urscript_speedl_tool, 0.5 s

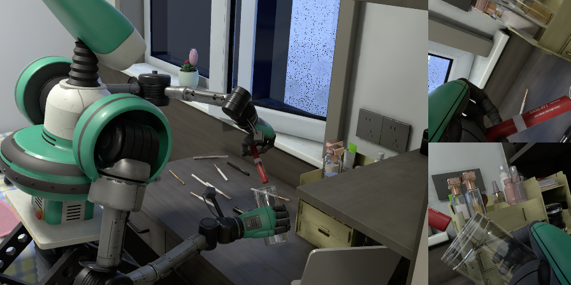R 188 685 1225, 51 37 78, 82 -48 -31, 27, tips 15 22 122, 21 68 124, 5 60 124, -12 65 121, -27 78 109. L 132 553 1325, -18 91 37, -89 1 -46, 7, tips 17 -28 106, 19 -55 108, 6 -45 63, -10 -42 56, -22 -42 51. Base. Camera 781, 1 37 93, 100 -3 0

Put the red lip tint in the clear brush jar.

speedl(in_tool([-0.001, 0.003, 0.007, 0.00, -0.03, -0.04]), a=5) # right
rq_move(224) # right
set_thumb([0.000, 0.000, 0.000]) # right
set_index([0.000, 0.000, 0.000]) # right
set_middle([0.000, 0.000, 0.000]) # right
set_ring([0.000, 0.000, 0.000]) # right
set_little([0.000, 0.000, 0.000]) # right
speedl(in_tool([0.004, 0.017, -0.016, 0.00, -0.09, 0.02]), a=5) # left
rq_move(239) # left
set_thumb([-0.002, 0.011, 0.002]) # left
set_index([-0.003, -0.010, 0.005]) # left
set_middle([0.000, 0.000, 0.000]) # left
set_ring([0.001, -0.003, -0.001]) # left
set_little([0.000, 0.000, 0.000]) # left
set_base([0.000, 0.000, 0.000])
